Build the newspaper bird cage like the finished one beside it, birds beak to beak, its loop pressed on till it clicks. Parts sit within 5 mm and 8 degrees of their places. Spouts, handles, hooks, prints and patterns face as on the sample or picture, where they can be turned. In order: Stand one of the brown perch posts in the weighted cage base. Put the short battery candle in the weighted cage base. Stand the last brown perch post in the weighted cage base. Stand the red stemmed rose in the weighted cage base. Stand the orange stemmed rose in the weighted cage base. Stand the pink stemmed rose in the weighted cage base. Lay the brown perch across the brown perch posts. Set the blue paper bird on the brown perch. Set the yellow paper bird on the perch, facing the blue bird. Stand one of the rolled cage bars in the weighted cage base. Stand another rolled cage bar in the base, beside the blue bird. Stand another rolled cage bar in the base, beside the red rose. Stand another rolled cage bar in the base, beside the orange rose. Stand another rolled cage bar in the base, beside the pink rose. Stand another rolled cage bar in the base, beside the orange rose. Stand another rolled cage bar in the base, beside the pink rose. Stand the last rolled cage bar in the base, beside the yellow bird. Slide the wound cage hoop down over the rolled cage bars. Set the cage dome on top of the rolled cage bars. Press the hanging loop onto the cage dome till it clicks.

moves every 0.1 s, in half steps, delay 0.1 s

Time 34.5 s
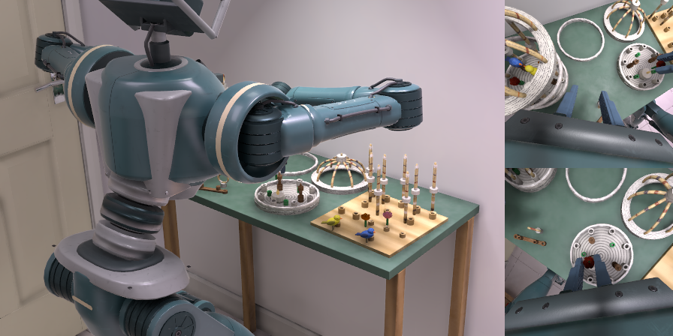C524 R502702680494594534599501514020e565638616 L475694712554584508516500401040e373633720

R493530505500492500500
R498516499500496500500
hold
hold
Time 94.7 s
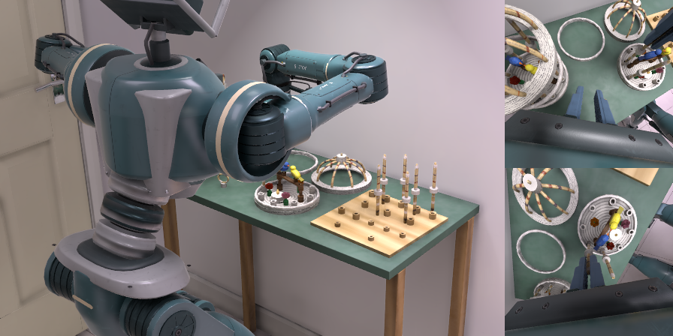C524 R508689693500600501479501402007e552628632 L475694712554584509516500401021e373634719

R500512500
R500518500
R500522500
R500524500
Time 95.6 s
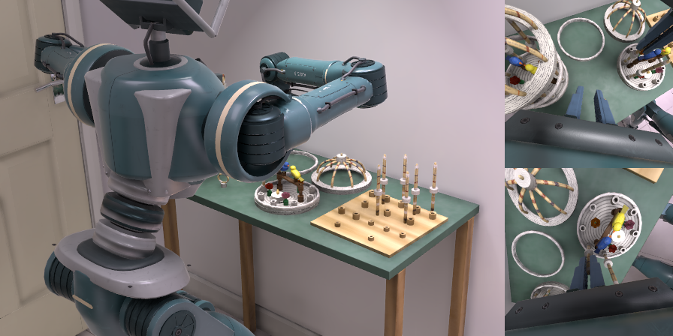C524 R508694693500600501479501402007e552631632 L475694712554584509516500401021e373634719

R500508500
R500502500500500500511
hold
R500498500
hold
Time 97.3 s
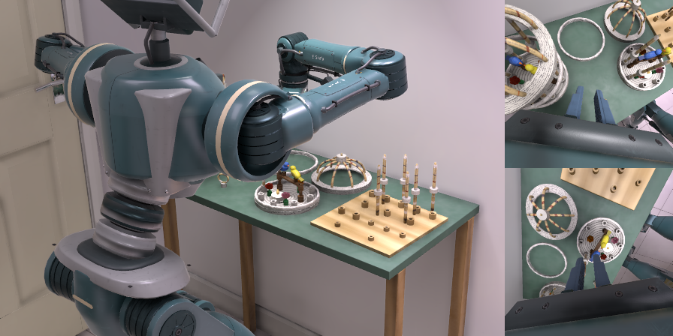C524 R525680681500600501479501402018e563623618 L475694712554584508516500401021e373634719

R582498436
R582500436
R581500438
R581500438
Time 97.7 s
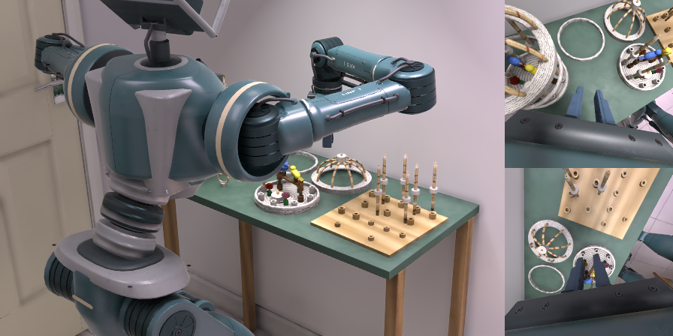C524 R543680667500600501479501402018e572624599 L475694712554584508516500401021e373634719

R580502439
R577504442e513502424
R567506450
R555506458
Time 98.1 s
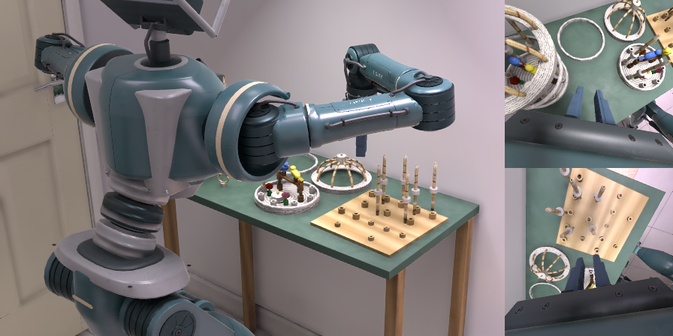C524 R557680656500600501479501402018e575625582 L475694712554584508516500401021e373634719

R538510472
R522510484
R509506492
hold
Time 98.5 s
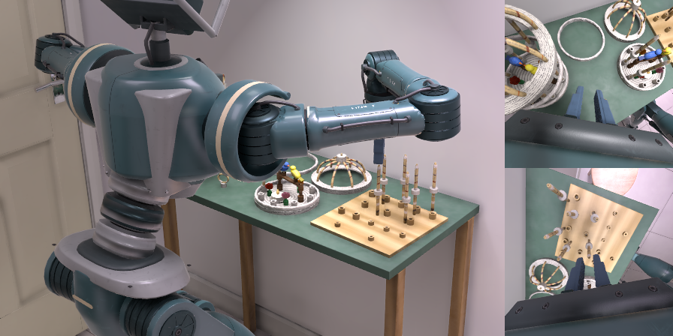C524 R563682651500600501479501402018e576627576 L475694712554584508516500401021e373634719

hold
hold
R500510500
R500522500
R500530500
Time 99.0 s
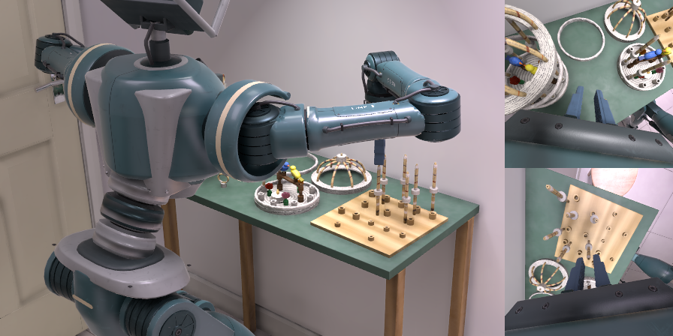C524 R563685651500600501479501402018e576628576 L475694712554584509516500401021e373634719

R500534500
R500534500
R499530502
R499522502
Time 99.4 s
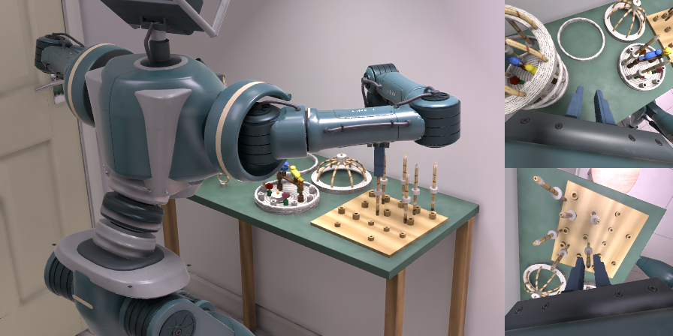C524 R563691651500600501479501402018e576631577 L475694712554584509516500401021e373634719

R500518500
hold
hold
R500500500500500500490
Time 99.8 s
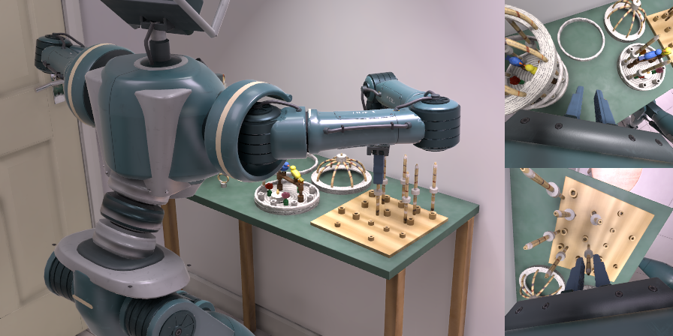C524 R563694651500600501479501402018e576632577 L475694712554584509516500401021e373634719

hold
hold
hold
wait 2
R500484500
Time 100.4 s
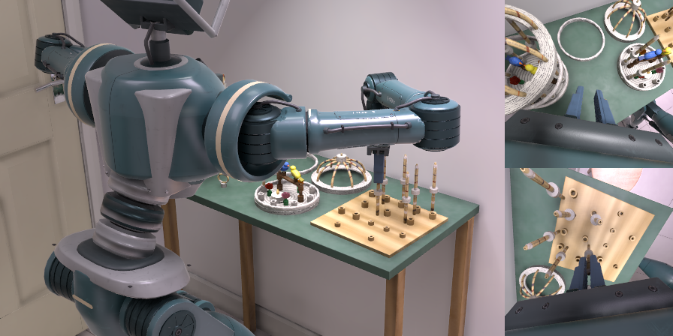C524 R563694651500600501479501402007e576632577 L475694712554584509516500401021e373634719

R497468500
R482466500
R462472501
R429478505e497480524
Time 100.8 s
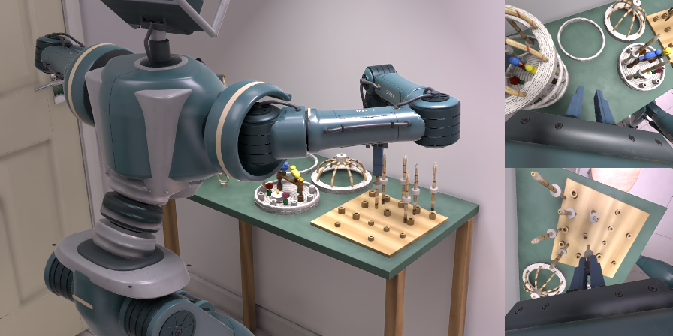C524 R559687651500600501479501402007e576629577 L475694712554584509516500401021e373634719

R406484508
R394488509
R393490513
R394492521
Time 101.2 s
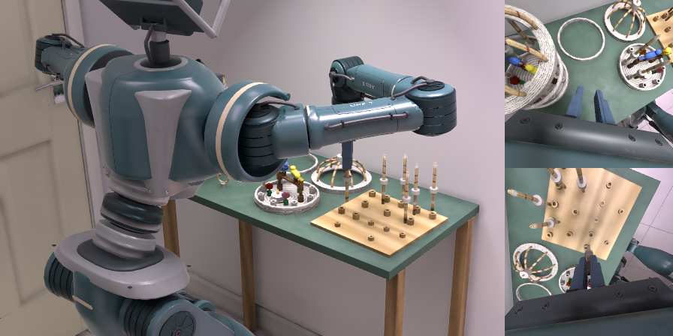C524 R539685653501600501479501402007e575626588 L475694712554584509516500401021e373634719

R396492531
R399492542
R403492551
R409496556e453490597
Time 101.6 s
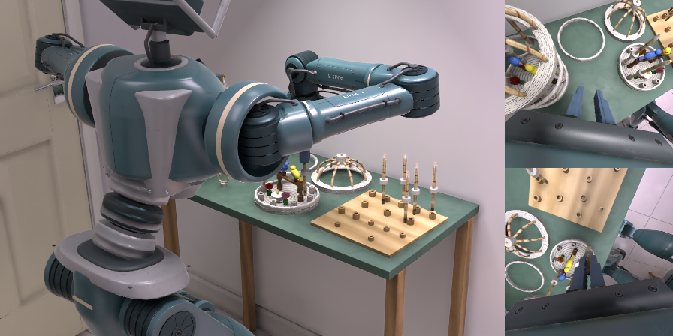C524 R516683661500600500479500402007e568624609 L475694712554584509516500401021e373634719

R416500557e445488590
R430510550e450498573
R446520538e462512552
R469524521
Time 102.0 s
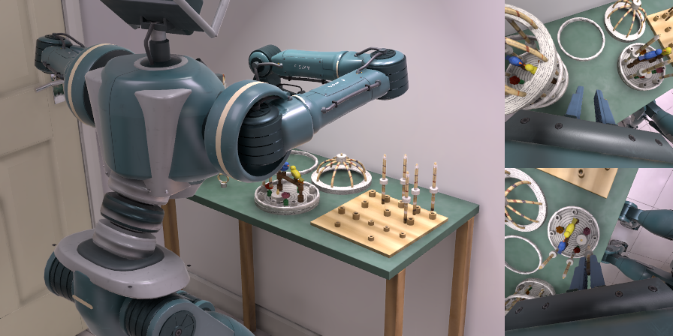C524 R498685673500600500479500402007e557624626 L475694712554584509516500401021e373634719

R488524508
R497516503
hold
hold
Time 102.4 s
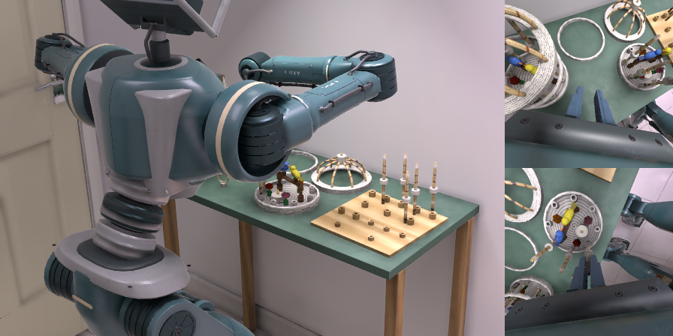C524 R496688674500600500479500402007e556626628 L475694712554584509516500401021e373634719

R501504498
R502508501
R502508501
R500508500
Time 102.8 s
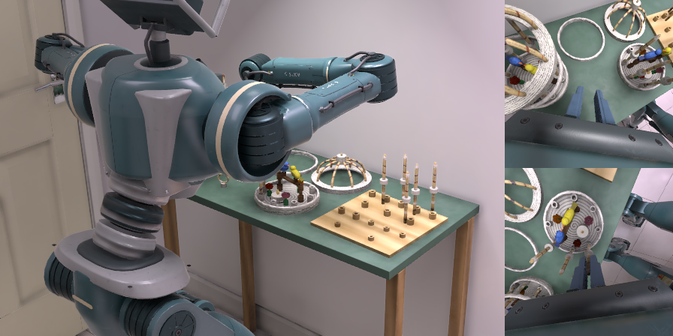C524 R496689674500600501479501402007e556626628 L475694712554584509516500401021e373634719

R498512499
R500518500
R500522500
R500522500
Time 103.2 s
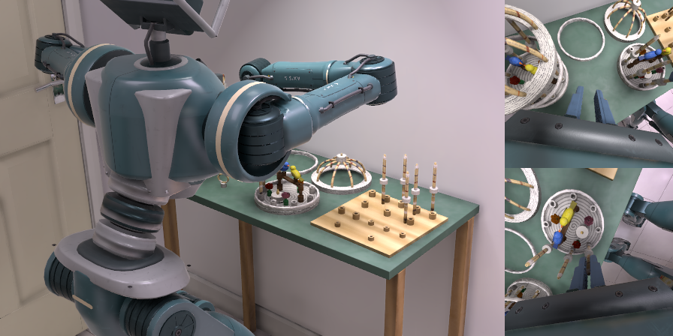C524 R496693674500600500479500402007e556628628 L475694712554584509516500401021e373634719

R500520500
R500516500
hold
hold
R501520498499500502497
